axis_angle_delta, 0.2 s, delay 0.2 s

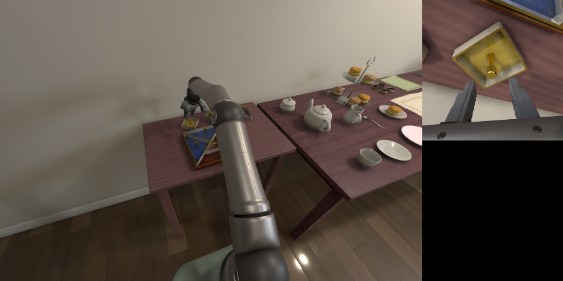R 812 -22 78, 31 16 -94, -47 88 0, 42. Camera 9 123 669, 67 -23 -70, -33 -94 0

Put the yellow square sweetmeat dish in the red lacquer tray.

position: 0.0 -0.1 -2.7; rotation: 0.22 0.90 0.39 0.1
